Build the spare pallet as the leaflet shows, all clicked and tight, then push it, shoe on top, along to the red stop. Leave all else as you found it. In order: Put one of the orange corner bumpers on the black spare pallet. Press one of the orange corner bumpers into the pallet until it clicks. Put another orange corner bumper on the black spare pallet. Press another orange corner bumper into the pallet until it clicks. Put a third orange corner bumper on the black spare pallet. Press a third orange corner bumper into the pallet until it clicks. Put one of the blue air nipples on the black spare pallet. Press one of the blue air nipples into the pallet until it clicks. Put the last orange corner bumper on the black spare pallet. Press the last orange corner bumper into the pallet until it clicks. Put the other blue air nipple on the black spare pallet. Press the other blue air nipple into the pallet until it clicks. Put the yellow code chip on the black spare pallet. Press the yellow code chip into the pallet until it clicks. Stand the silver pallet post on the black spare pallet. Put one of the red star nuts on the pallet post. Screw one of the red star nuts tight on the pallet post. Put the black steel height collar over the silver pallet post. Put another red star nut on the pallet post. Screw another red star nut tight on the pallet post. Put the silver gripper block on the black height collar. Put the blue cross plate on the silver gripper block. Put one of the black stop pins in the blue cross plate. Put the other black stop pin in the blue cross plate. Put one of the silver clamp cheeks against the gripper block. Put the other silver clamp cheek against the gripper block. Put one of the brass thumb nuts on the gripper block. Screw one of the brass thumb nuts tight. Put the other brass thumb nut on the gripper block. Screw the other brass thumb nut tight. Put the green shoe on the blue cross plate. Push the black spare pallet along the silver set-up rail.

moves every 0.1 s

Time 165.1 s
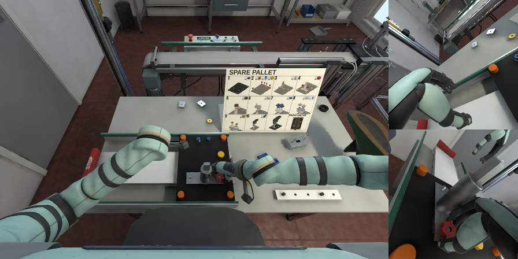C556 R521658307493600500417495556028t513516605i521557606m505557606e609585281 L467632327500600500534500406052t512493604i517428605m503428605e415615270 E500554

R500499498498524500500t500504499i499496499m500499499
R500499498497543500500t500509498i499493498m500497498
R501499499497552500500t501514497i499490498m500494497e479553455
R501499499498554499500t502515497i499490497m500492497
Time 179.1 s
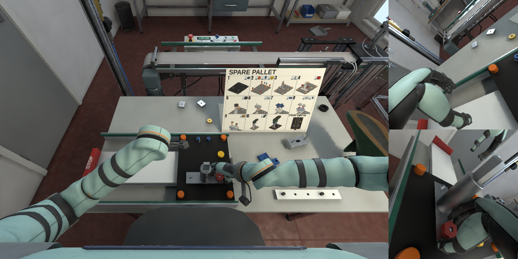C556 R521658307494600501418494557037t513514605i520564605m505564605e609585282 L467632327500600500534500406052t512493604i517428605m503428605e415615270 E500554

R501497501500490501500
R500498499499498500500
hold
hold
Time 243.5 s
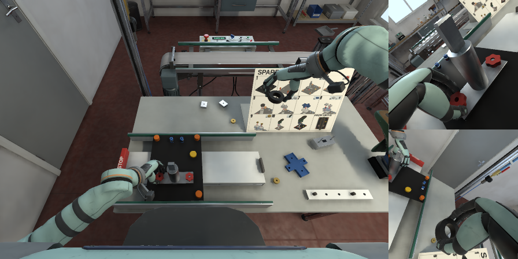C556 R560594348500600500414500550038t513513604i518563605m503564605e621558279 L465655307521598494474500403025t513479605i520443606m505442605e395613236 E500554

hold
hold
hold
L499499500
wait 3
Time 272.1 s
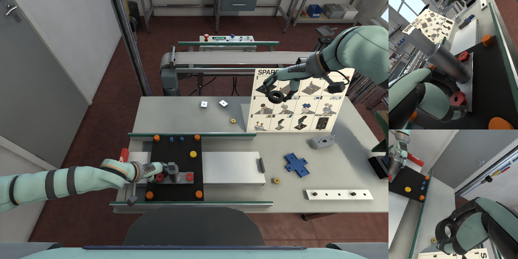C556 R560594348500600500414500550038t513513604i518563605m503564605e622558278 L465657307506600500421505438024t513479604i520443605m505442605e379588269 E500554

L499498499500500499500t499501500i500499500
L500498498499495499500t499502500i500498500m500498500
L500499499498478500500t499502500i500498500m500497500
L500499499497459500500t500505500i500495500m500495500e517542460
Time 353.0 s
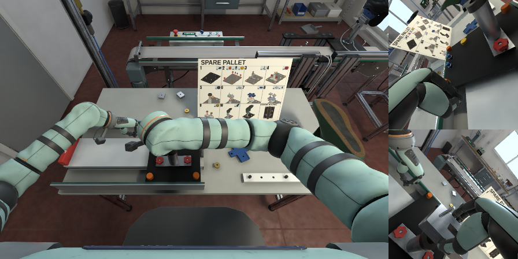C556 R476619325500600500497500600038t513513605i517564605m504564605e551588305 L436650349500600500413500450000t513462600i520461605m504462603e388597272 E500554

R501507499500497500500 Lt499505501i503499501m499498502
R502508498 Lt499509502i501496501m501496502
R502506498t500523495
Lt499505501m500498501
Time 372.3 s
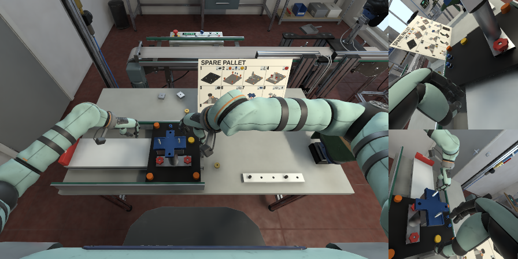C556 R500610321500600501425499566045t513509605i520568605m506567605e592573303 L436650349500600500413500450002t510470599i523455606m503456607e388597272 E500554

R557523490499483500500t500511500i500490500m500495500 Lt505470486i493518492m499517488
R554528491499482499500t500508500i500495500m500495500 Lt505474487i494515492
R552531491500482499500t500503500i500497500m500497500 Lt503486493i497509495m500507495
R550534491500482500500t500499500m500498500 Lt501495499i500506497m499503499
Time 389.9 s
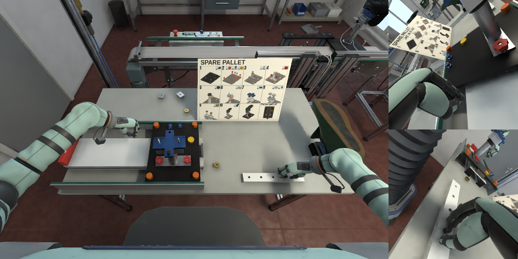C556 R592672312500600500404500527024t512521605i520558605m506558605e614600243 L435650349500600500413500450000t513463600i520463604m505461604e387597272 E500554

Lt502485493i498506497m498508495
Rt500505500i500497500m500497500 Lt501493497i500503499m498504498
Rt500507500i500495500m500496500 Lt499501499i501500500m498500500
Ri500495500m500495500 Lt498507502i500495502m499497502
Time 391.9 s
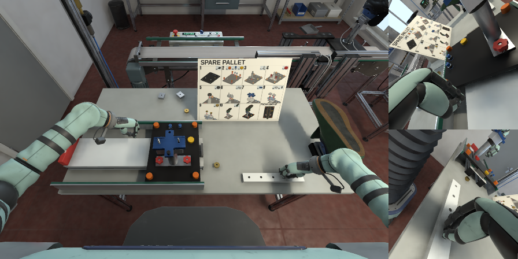C556 R592672312500600500404500527006t512531605i520549605m505551605e614600243 L435650349500600500413500450000t514463600i521463604m506461603e387597272 E500554

Rt500499500i500502500m500503500 Lt501485493i497506497m497508496
Rt500498500i500503500m500503500 Lt500493497i499503499m498504499
Rt500492499i500506500m500506500 Lt499500500i501500501m498500501
Rt500491499i500507500m500507500 Lt498507502i500496502m498497502
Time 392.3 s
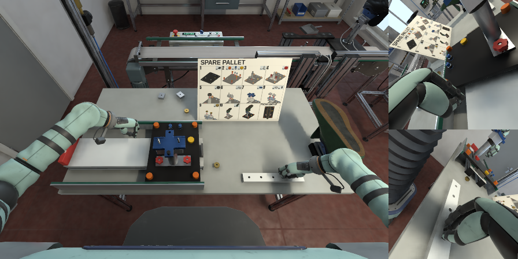C556 R592672312500600500404500527012t512528605i520552605m505554605e614600243 L435650349500600500413500450000t513463600i521461605m504461604e387597272 E500554

Rm500504500 Lt499507501
Rm500501500
Lt500503501i500499500m500499500
Lt502487495i497507497m500507495
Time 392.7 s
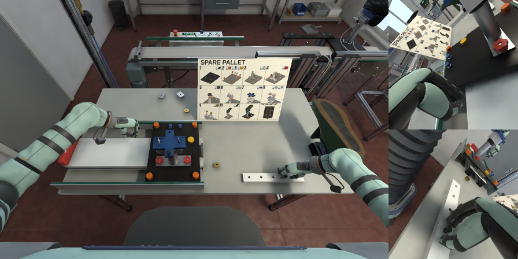C556 R592672312500600500404500527024t512521604i520557605m505558605e614600243 L435650349500600500413500450000t512469601i521458605m504459606e387597272 E500554

Lt504474487i495514493m499513491
Lt505470483i495516491m499515489
Lt503478488i496513493m499511493
Lt502486493i499509496m498507496
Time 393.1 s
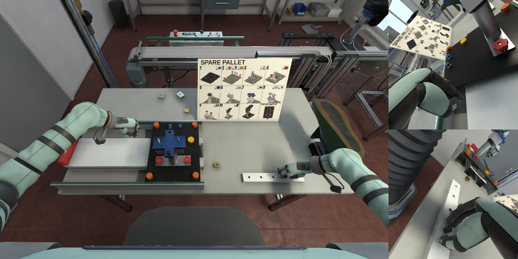C556 R592672312500600500404500527024t512521604i520558605m505558605e614600243 L435650349500600500413500450000t513462600i518460604m505462603e387597272 E500554

Lt501494496i500505498m499503498
R499496500 Lt499501499i501500500m498500500
R499489500 Lt498508502i500496502m498496503
R500482499
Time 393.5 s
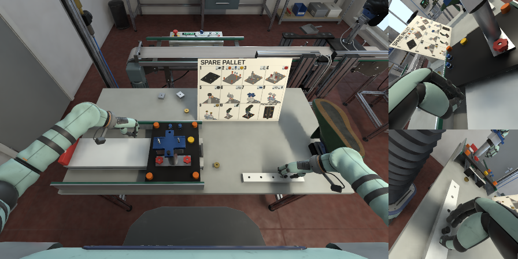C556 R592670313500600500404500527024t512521604i520558605m505558605e614599242 L435650349500600500413500450000t513464600i521459605m504461604e387597272 E500554

R501479498 Lm500497502
R500481498 Lt500495498i498504499m500503498
R500489499 Lt502480491i496511495m499510493
Lt505469483i494517491m499516489
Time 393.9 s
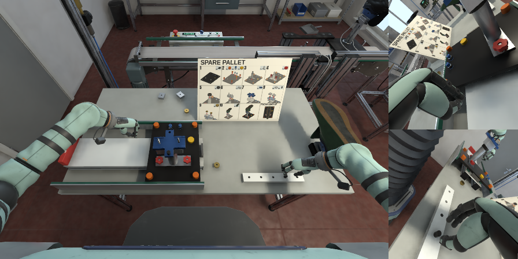C556 R592663312500600500404500527024t512521604i520558605m505558605e617595241 L435650349500600500413500450000t512465600i521461605m505461604e387597273 E500554

R500498500e498503500 Lt504477488i495512494m498512492
Lt502484492i497506497m497508495
Lt501492496i500503499m498504498
R499501499 Lt499500499i501499500m498500500
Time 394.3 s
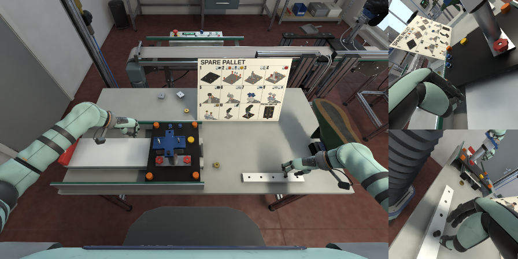C556 R592663312500600500404500527024t512521604i520558605m505558605e617596241 L435649349500600500413500450000t513463601i521462604m506461604e387597272 E500554

R499509499 Lt498507502i500496502m498497502
R499517499 Lt499507501
R500518499 Lt499506501m500498501
R500515499 Lt501496498i499503499m500503498
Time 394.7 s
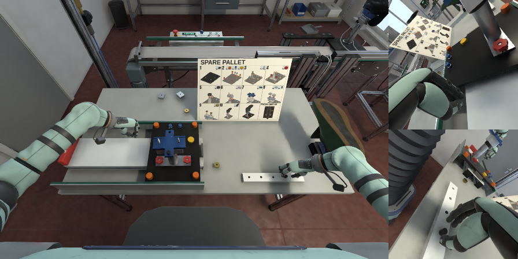C556 R592670312500600500404500527024t512521604i520558605m505558605e614599242 L435650349500600500413500450000t512469601i521458605m504458606e387597272 E500554

R499507499 Lt503480491i496510495m499511493
Lt505469483i494516491m498516489
Lt504477488i496512494m498512492
Rt501503500i500496500m500496500 Lt502485492i498507496m497508495
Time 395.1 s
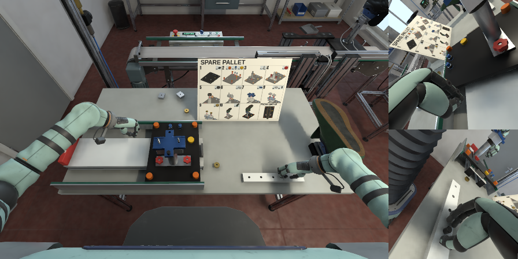C556 R592672312500600500404500527024t512521604i520558605m505558605e613600242 L435649349500600500413500450000t513463600i519462604m506461604e387597272 E500554

Rt501505500i500495500m500495500 Lt501492496i500504499m497504498
Ri500495500m500495500 Lt499500499i501500500m498500500
Rt500504500i500494500m500495500 Lt498507502i500496502m498497502
Rt500503500i500495500m500495500
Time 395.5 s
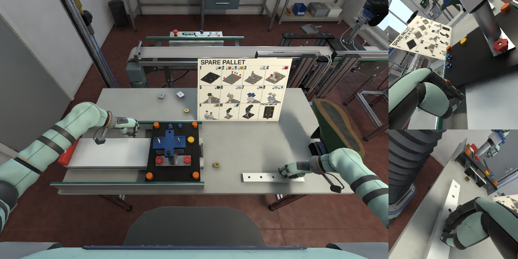C556 R592672312500600500404500527014t513526604i520552605m505553605e613600242 L435650349500600500413500450000t512464600i521461605m504460604e387597272 E500554

Rt500503500i500494500m500495500 Lm500498501
Rt500503500i500494500m500495500 Lt501495498i499502499m500504498
Rt500504500i500494500m500494500 Lt503480491i497509495m499511493
Rt500499500m500498499 Lt505469483i495515492m499516489
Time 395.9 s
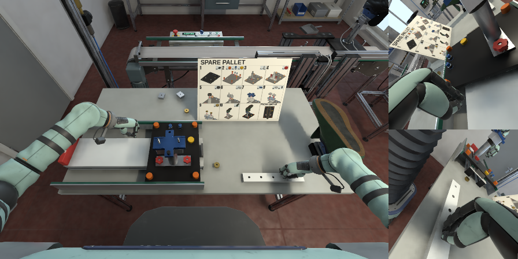C556 R592672312500600500404500527006t513528605i521546606m505547606e613600242 L435650349500600500413500450000t512465601i520463604m505461604e387597272 E500554

Rt500504499i499498499 Lt504476487i496510495m498512492
Rt501509497i498497498m500497497 Lt503484492i498504498m497508495
Rm500497498 Lt502492496i500502499m498504498
Rt500506498m500497499 Lt501500499i502499501m498500500
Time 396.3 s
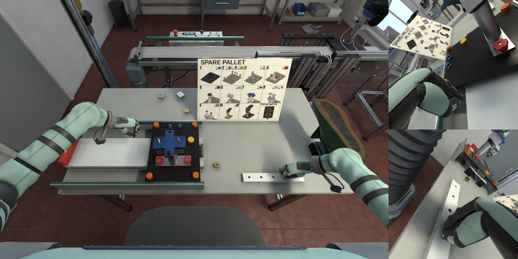C556 R592672312500600500404500527005t513529604i520545606m505547605e613600242 L435650349500600500413500450000t513463601i520462604m506461604e387597272 E500554

Rt500505499 Lt499507501i501495501m498497501
hold
Lm500498501
Li501497501m500500501
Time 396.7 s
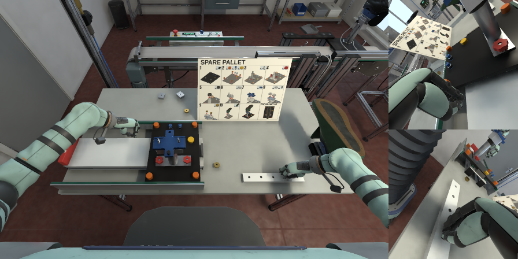C556 R592672312500600500404500527005t513529604i520545605m506547605e613600242 L435650349500600500413500450000t512469601i520461605m504458605e387597272 E500554

R500496499 Lt502487495i499504498m499507496
R500486499 Lt504474487i496511494m499514491
R498475500500501500500 Lt505470483i495513492m499516489
R492466501500502500500t501507498m500496499 Lt504481490i497508495m500509494
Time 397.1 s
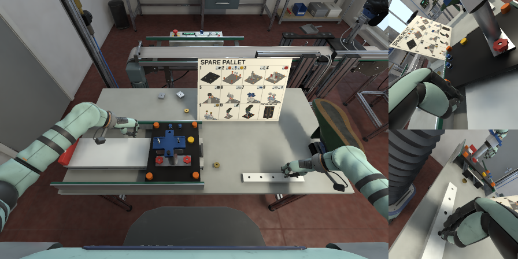C556 R592666312500600500404500527005t513529604i520545605m506547605e616597241 L435650349500600500413500450000t512462600i518462604m505462603e387597272 E500554

R485460502500503500500 Lt502490495i500506498m500506497
R475459504500503501500t501508497i499496498m499496498 Lt501498498i502502500m499502499
R466461505500504501500 Lt499505501i503499501m498498502
R460464506500505501500i499496499 Lt498508502i501497501m498497502
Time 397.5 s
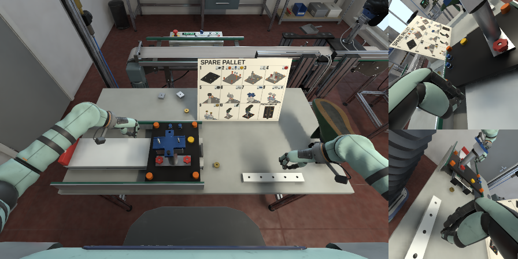C556 R581649315501600500405501532004t513529604i520545605m505547605e621590241 L435649349500600500413500450000t513464600i522460605m505461604e387597273 E500554

R458468507500506501500t500508498e499499513 Li500497501
R456472508500506501500 Lt499505501
R454473508500506501500 Lt501488495i498506498m500506496
R453475507500507501500 Lt504474487i495514493m499513491
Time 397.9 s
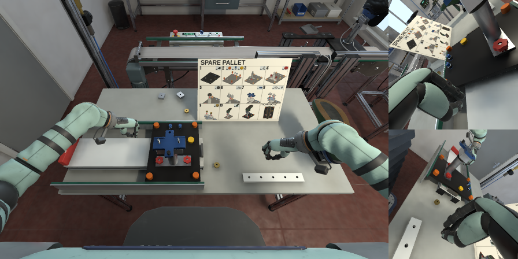C556 R562637318501600500409501541004t513529604i520546606m505547605e620590249 L435650349500600500413500450000t512468601i521459605m504460605e387597273 E500554

R453477508500507501500e487510528 Lt505470483i494516491m499515489
R453478508500507501500e482513531 Lt503479489i496511494m499511493
R452479508500507501500e479513534 Lt502486493i499508496m498507496
R451480508500508501500e475512536 Lt501494496i501504498m498504498
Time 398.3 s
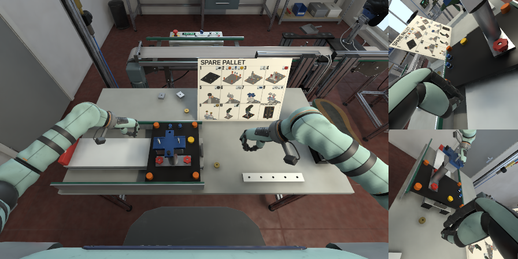C556 R540627322500600500414500551004t513529604i520546606m505547605e613595263 L435650349500600500413500450000t513462600i519461604m506462603e387597272 E500554

R451480508500508500500e470510538 Lt499501499i501500500m498500500
R452481508501507500500e466508537 Lt498508502i501495502m498497502
R451483508501507501500e463507536
R451484508500507501500e459505536 Li500498501
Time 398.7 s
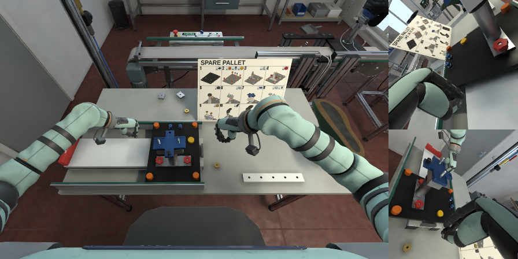C556 R518620327501600500420500561004t513529604i520546606m505547605e598599280 L435650349500600500413500450000t512467601i522457606m504459605e388597272 E500554

R451484508500506501500e457502534 Lt500496499i498504499m500503499
R450485508500506501500e455499531 Lt502480492i496512495m499510494
R451487508500505500500e453497527 Lt505469483i494517491m499515489
R451488508501505500500 Lt504476487i495512494m498512491
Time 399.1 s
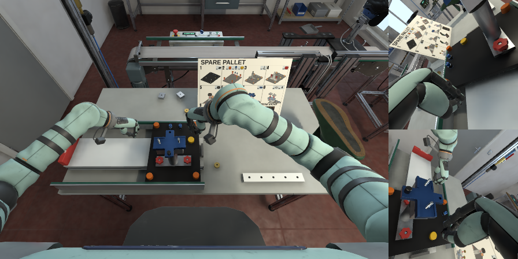C556 R499614330500600499426501567004t513529604i520546606m505547605e578598294 L435650349500600500413500450000t513464600i521462604m506461604e388597272 E500554

R452491507501505501500 Lt502484492i497505498m497508495
R460496506 Lt501492496i500502499m498504498
R471500504500502501500 Lt500500499i501500500m498500500
R486500502 Lt499507501i501496501m498497501
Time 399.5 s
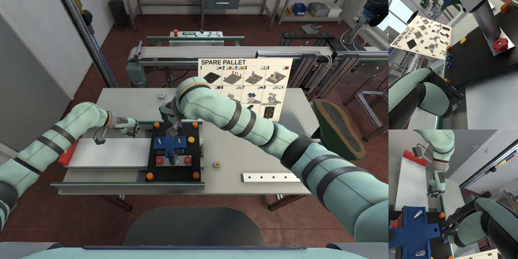C556 R479612334501600500430501571004t513529604i520546606m505547605e561596300 L436650349500600500413500450000t512463601i520462604m505461604e388597272 E500554

R498499500501500501500 Lt499507501
R502499499 Lm500498501
Rt499507498i499495498
Lt502487495i499504498m500507496
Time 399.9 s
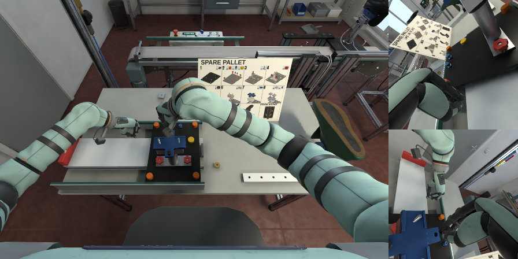C556 R477612334500600500430500571004t513529604i520546606m505547605e560596300 L436650349500600500413500450000t511470601i520461604m504458605e388597272 E500554

Lt504474487i497510494m499514491
Lt505470483i496512493m499516489
R502499498 Lt504480490i498508495m499510493
Lt503488495i502505498m499506497
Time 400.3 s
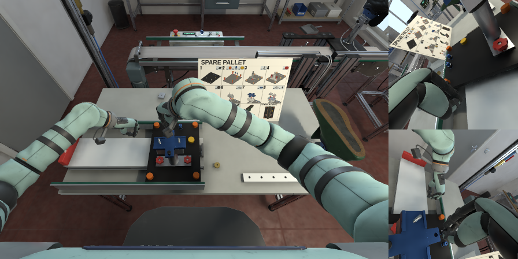C556 R477613334500600500430500571004t512529604i520545605m505547605e560596300 L436650349500600500413500450000t511464600i517462604m505461604e388597272 E500554

Lt501496498i503501500m499502499
Lt500504500i504497501m499499501
Lt499508502i502496502m501497502
R501502499
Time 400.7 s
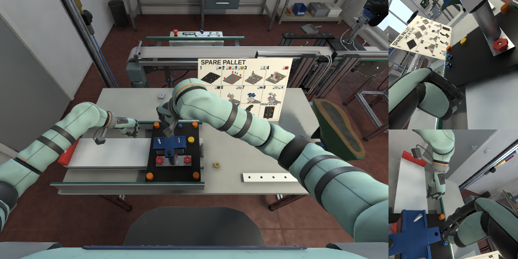C556 R477613334500600500430500571004t512529604i520545605m505547605e560596300 L436650349500600500413500450000t512466600i521459605m504459605e388597272 E500554

R500508499 Li500499501m500499501
R500510499 Lt502487495i497507497m499507496
R501508499 Lt504473487i495515493m499514491
R501506499 Lt505470483i494516491m499515489
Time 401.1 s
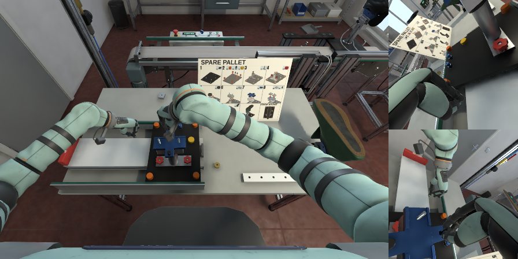C556 R477617334500600500430500571004t512529604i520545605m505547605e561598298 L436650349500600500413500450000t511464600i519462604m503462604e388597272 E500554

R501505499 Lt504478488i497511494m500511492
R501503499 Lt503486492i500507496m499508495
Lt501493496i501502499m498504498
Lt499501499i501498501m498500500
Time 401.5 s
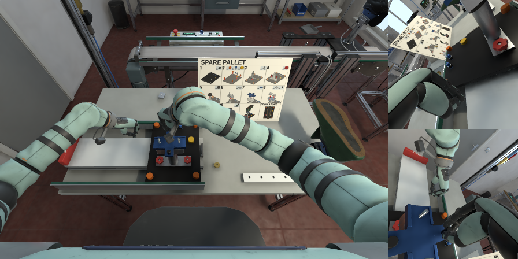C556 R477619334500600500430500571003t512529604i520544605m505547605e561598298 L435650349500600500413500450000t513462600i521463603m505461604e388597272 E500554

Lt498508502i501494502m499497502
hold
R501498499
R501496500 Lt500496499i499503499m500503498
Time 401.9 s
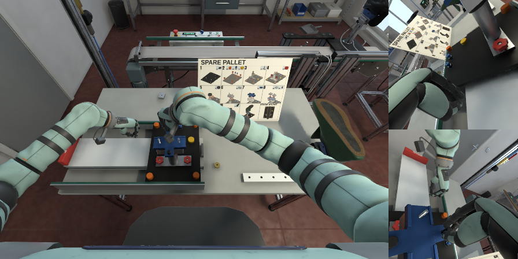C556 R477618334500600500430500571003t512529604i520544605m505547605e561598298 L436650349500600500413500450000t511469601i521457605m504458606e388597272 E500554

R501498500 Lt503480492i496511496m499510494
R501502499 Lt505469483i494517492m498516489
R501502499 Lt504476487i495512494m498513491
R502501499 Lt502485492i497506497m497508495
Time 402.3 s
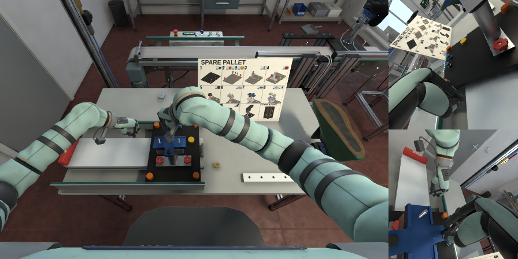C556 R477619335500600500430500571004t512529604i520544605m505547605e561598298 L436650349500600500413500450000t512463600i519463604m506460604e388597272 E500554

Lt501493496i500502499m497505497
Lt501501499i502498501m498501500
R501500499 Lt500507502i502495502m498498502
R501498499 Lt500507502
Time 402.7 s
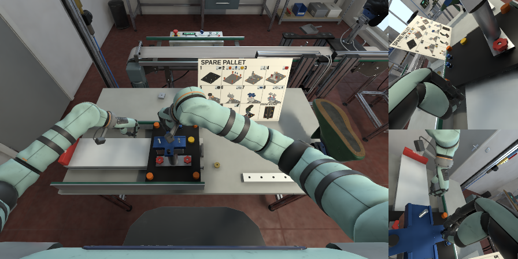C556 R477619335500600500430500571004t512529604i520544605m505547605e561598298 L436650349500600500413500450000t512464600i521461605m503460604e388597272 E500554

R501494499 Li500498501m501498501
R501495499 Lt501495499i498503499m500503498
R501501499t501508497i499497499m500496499 Lt503480491i496511495m499510493
R501503499 Lt505469482i494516491m498516488
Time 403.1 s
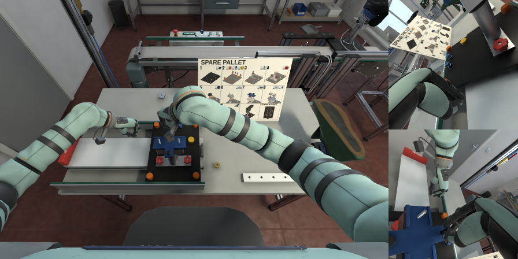C556 R477619335500600500430500571004t512529604i520545605m505547605e561598298 L436650349500600500413500450000t513465601i521461605m505460604e388597272 E500554

Lt504476487i495512494m497512492
Lt502485492i497505497m497508495
Rt500506498 Lt501492496i500502499m497504498
Rt500505499i500497499m500496498 Lt499500499i501500500m498500500
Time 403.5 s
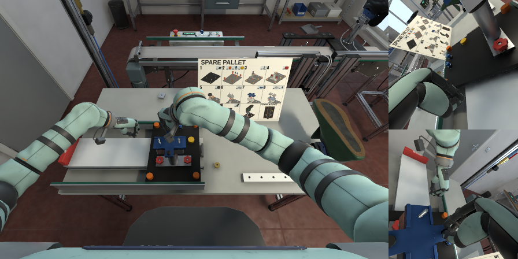C556 R477619335500600500430500571004t512530604i520545606m505547606e561598298 L436650349500600500413500450000t513463600i521462604m506461604e388597272 E500554

R501499499 Lt499507502i501496502m498497502
R501501499
Ri499498499 Li500498501
Lt500495498i498503499m500503498
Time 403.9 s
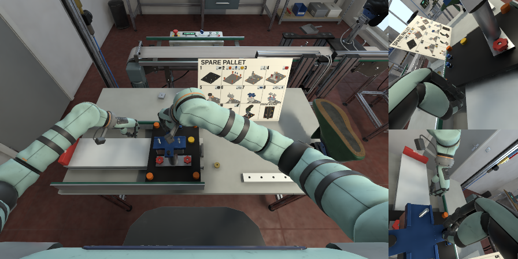C556 R477620335500600500430500571004t512529604i521545605m505547606e561599297 L436650349500600500413500450000t512469602i522458606m504458606e388597272 E500554

R501499499 Lt502480491i496511495m499510493
Rt501506498 Lt505469482i494516491m499516489
Ri499497499 Lt504477487i495511494m498512492
Rt501507498 Lt502485492i497505497m497508495
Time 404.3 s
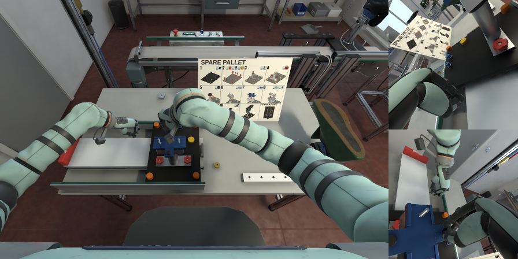C556 R477620335500600500430500571004t513529604i520545605m505547606e561599297 L436650349500600500413500450000t513463600i519463603m506461604e388597272 E500554

R501499499t500506498 Lt501493496i500502499m498504498
R501500499t500503499i500499499m500498499 Lt500500499i501499500m498500500
Rt500499500i500500499m500501500 Lt499507502i501496502m498497502
Ri500501500 Lt499507502
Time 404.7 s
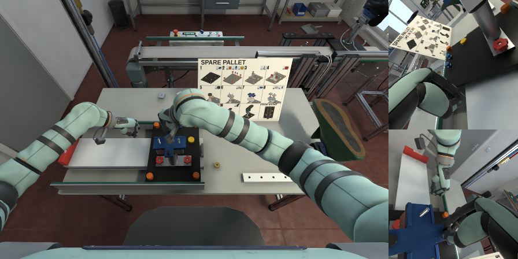C556 R477620335500600500430500571005t513529604i521546605m505548606e561599297 L436650349500600500413500450000t512464600i521460605m504460604e388597272 E500554

Rt500498500i500502500m500502500
Rt500498500i500503500m500502500 Lt501496498i498504498m500503498
Rt500497500i500504500m500504500 Lt503480491i496511495m499511493
Rt500492500i500510500m500509499 Lt505469483i494516491m498516489
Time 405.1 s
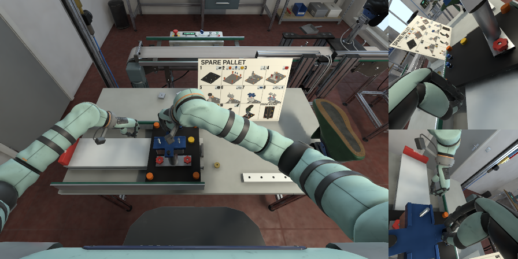C556 R477620335500600500430500571010t513526604i520548605m505550606e561599297 L436650349500600500413500450000t513465600i521462604m505460604e388597272 E500554

Rt500494500 Lt504476487i495511494m498512492
Rt500497500 Lt501485492i497506497m497508495
Lt500493496i499503499m498504498
Rm501500500 Lt499501500i500499501m498500501
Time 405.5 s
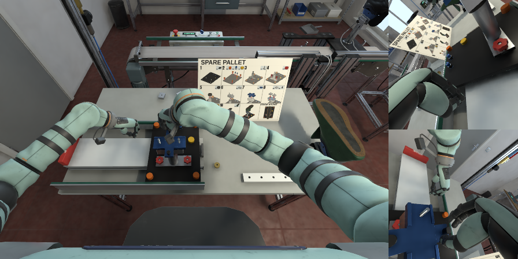C556 R477620335500600500430500571023t512521604i521557605m505558605e561599297 L436650349500600500413500450000t513463600i521462604m506461604e388597272 E500554

Lt498507502i500496502m498497502
hold
hold
R502496499 L501496499t501495498i499503499m500503498
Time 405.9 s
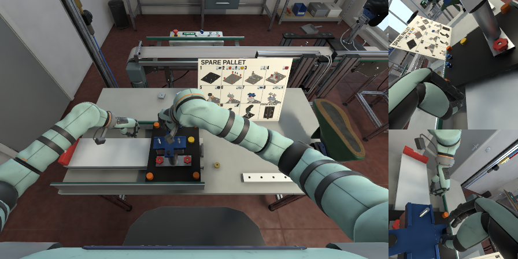C556 R477620335500600500430500571023t513521604i521557605m506557605e561599297 L436650349500600500413500450000t512469602i521459605m504458605e388597272 E500554

R503486499 L502485500500497500500t503480491i497510495m499510493
R506474500500499500500 L504471503500494500500t505469482i495516491m498516489
R519464503500497500500 L508459508500489500500t504476487i495511494m497512492e495488508
R533459508500495500500 L513452514500484500500t502484491i497505497m497508495e498486514
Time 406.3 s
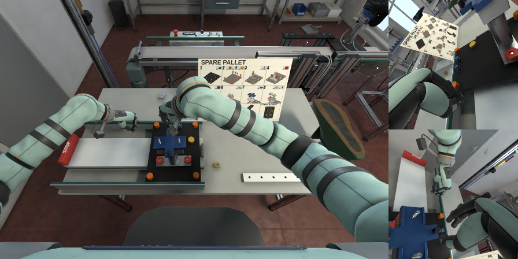C556 R481610336500600500429500570023t513522604i521557605m506557605e564595301 L437639351500600500419500442000t512463600i519463603m506461604e386593274 E500554

R544461511500493500500 L518451520500480500500t501492496i500503499m497504498e503485522
R551466512499491500500 L522452525500478500500t500500499i501500500m497501500e509485528
R555470513499491500500e539484499 L525455529500476500500t499507501i501496501m498497502e516486533
R556474514500491499500e537485495 L526459531500475500500
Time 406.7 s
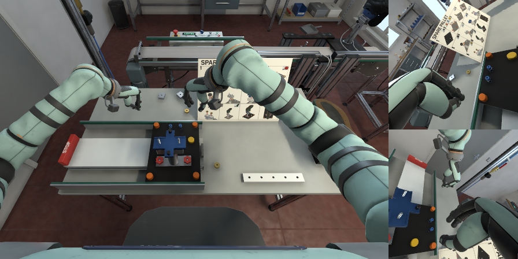C556 R501595341499600500420499561023t513522604i521557605m506557605e580587302 L446618362500600500442500418000t512464600i521461604m503460604e389586285 E500554

R556479514500492499500e536486492 L528462533500476500500i501497501
R555483513500493500500e533488489 L529464534501477500500t501497500i499502500m500502499
R545492510500495500500e525495489 L530469535501479500500t503482493i497509496m500510494
R532500507499497499500e515499491 L529474535501482500500t505471484i494516492m499516489
